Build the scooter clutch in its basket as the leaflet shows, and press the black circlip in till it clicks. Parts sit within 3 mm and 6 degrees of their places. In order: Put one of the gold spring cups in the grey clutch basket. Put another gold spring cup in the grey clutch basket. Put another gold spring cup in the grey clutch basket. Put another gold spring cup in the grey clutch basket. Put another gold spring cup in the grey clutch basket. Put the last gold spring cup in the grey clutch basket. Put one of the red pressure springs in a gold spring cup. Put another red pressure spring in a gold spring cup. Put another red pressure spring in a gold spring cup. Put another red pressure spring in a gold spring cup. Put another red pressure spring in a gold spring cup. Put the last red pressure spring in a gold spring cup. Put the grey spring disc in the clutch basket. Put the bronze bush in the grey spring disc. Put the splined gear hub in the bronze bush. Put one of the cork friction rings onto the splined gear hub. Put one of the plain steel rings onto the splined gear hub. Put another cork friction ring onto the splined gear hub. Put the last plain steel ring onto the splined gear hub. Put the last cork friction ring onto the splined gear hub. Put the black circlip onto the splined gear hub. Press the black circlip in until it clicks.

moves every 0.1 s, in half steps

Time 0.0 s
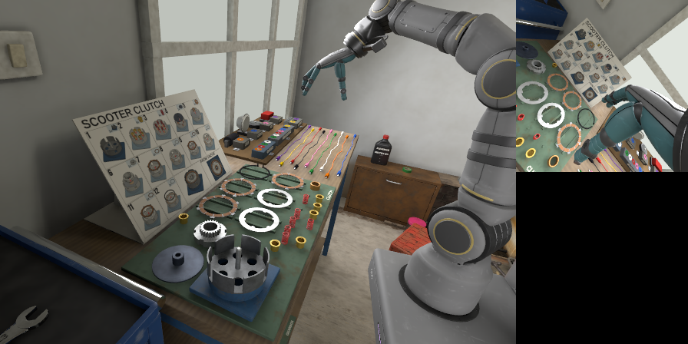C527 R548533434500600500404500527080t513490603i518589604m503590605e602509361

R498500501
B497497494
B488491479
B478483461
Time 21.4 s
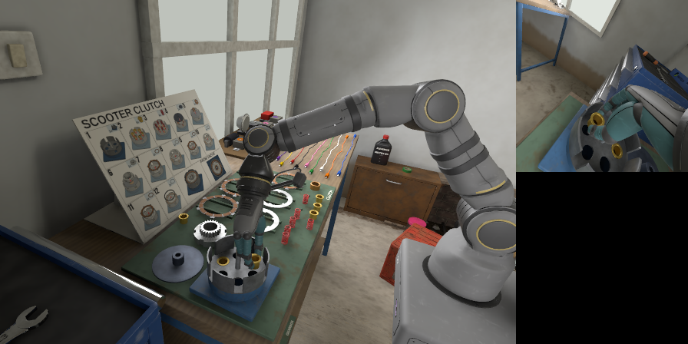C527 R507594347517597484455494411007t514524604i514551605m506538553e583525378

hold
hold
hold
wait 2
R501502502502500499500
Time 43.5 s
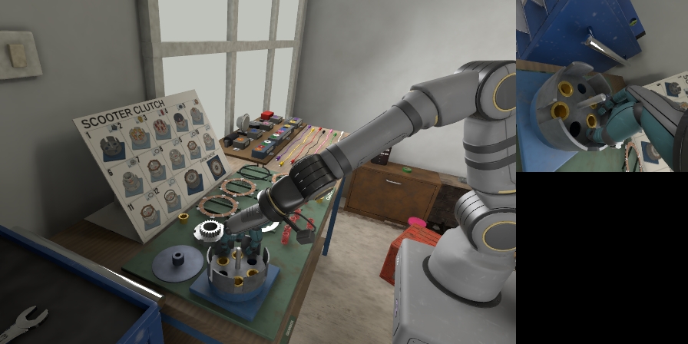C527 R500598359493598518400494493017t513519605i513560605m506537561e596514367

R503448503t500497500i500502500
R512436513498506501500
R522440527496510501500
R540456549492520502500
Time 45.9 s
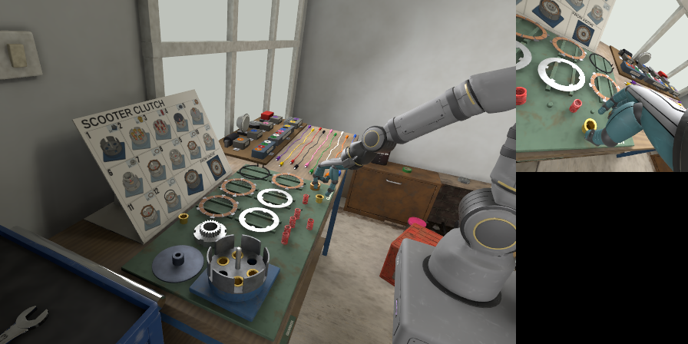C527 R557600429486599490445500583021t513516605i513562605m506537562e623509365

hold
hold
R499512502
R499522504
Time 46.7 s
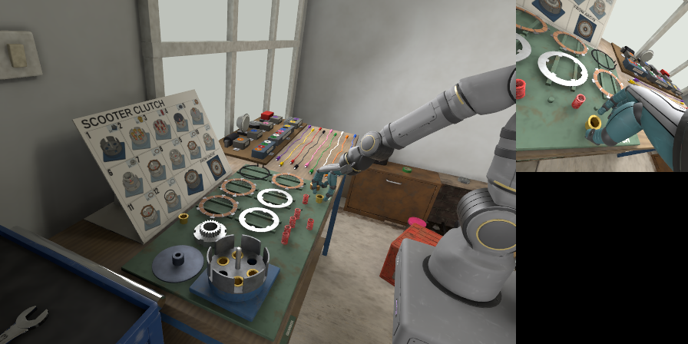C527 R557605429486599490445500583017t513519605i513560605m506537562e620509368

Rt500505500i500495500
Rt500505500i500495500
Rt500504500i500495500
Rt500504500i500494500
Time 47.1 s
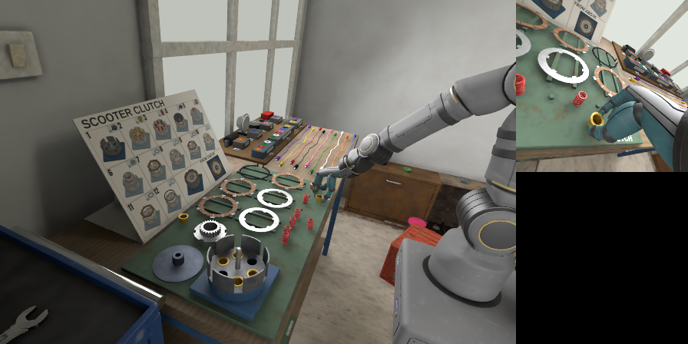C527 R557607429486599490445500583010t513524605i513555606m506537562e619509369

Rt500502499i500497499
Rt500506498i501493498m500500499
Rt501509497i502491497m500500497
R498496501
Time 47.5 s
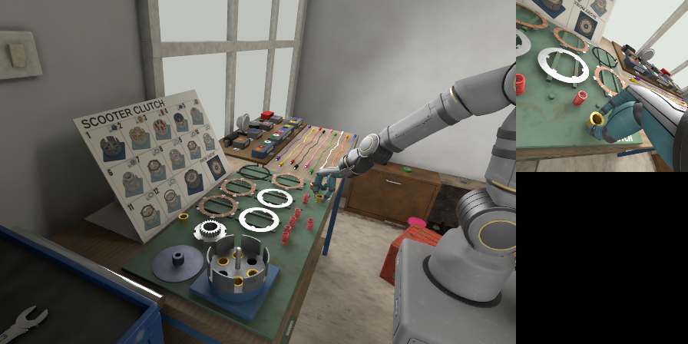C527 R557607429486599490445500583007t513525604i513553605m506537561e619509369

R498482499t500510497i501491497m500500497
R495464495m500500497
R485450483
R473444468i502491497m500500497
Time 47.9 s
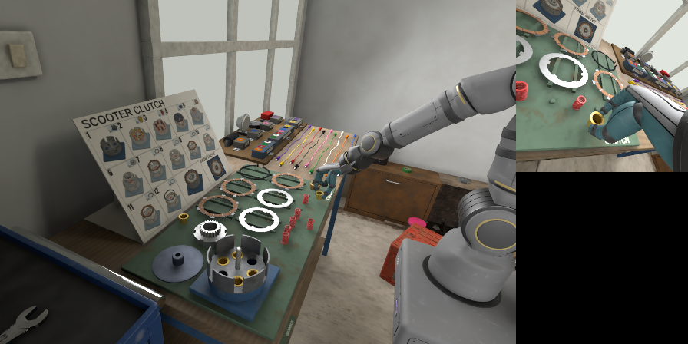C527 R556603428486599490445500583006t513526604i513553605m506537557e621509367

R454446444501500502500t501510497
R437450422i501490497m500500498
R424460405501502504500i501490497m500500498
R417468392
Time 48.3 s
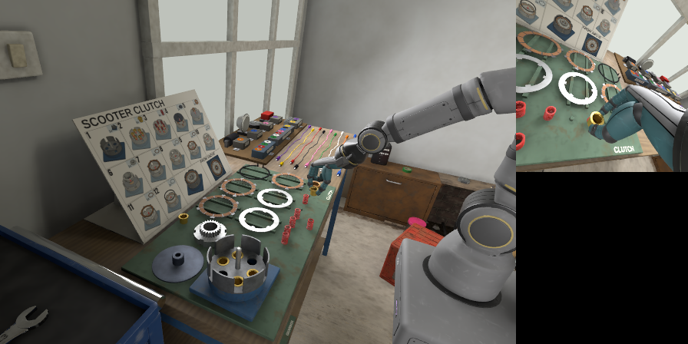C527 R548595418485598491445500583006t513526604i513553605m506537555e625509360

R413474387
R410476384499500502500m500501498
R408476384499500504500
R408478384
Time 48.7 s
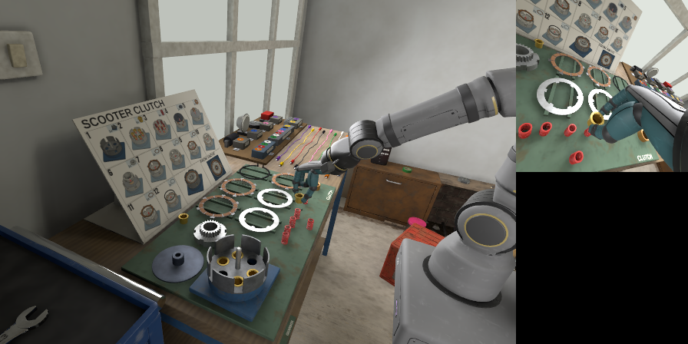C527 R535591400484598491445499584006t513526604i513553605m506538553e623509357

R408478384499500504500
R408478384
R410478384499500504500
R411476386
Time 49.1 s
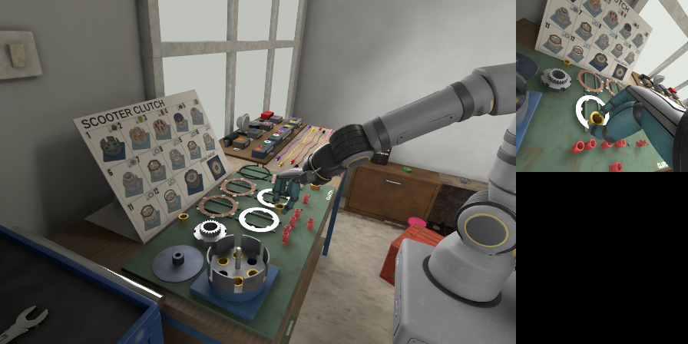C527 R520587382483598491445498584007t513526604i513553605m506538553e616509361

R411476386499500504500
R409476386499500504500
R409480388499500504500e394538546
R414486391499500504500e390546530
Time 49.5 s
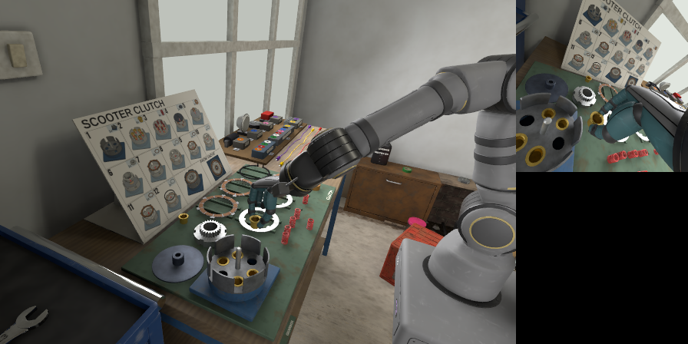C527 R506584363481598491445497583007t513526604i513553605m506538552e602512370

R423498401
R435512416
R452534439501500504500
R469552461
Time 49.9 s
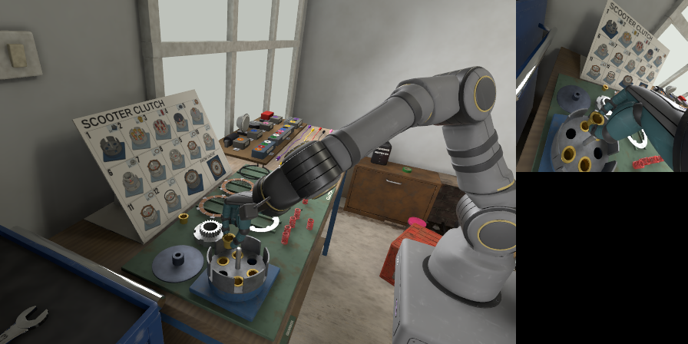C527 R496584350480598491445497584007t513526604i513553605m506538552e587520371

R484566480
R492568492
R498550499
R500528500t502509498
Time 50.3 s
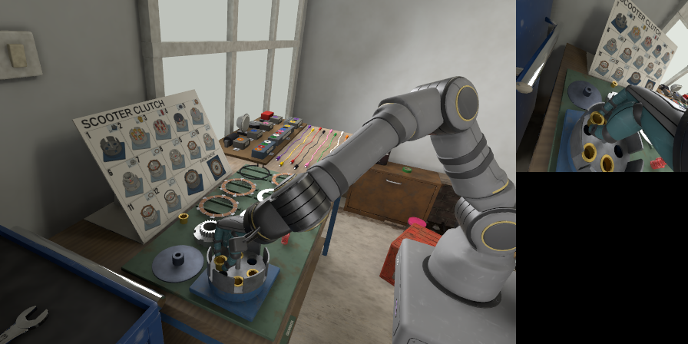C527 R493595346479597492445495584007t513526604i513553605m506538552e582524369

hold
hold
hold
R501500502
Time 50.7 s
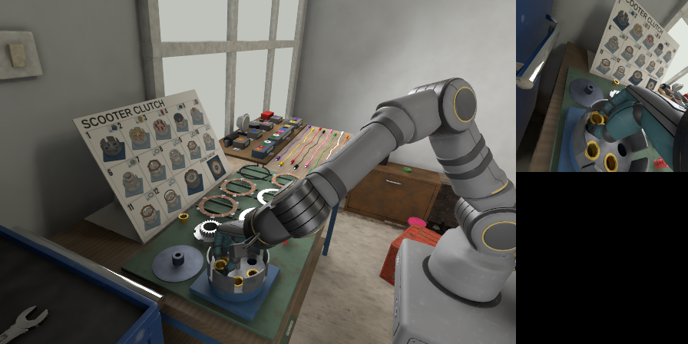C527 R493596346479597492445495583007t514526604i513552605m506538552e581524369

R501500502498500501500
R505502503497500503500
R507506504496500507500
R507508504
R505510505497500505500
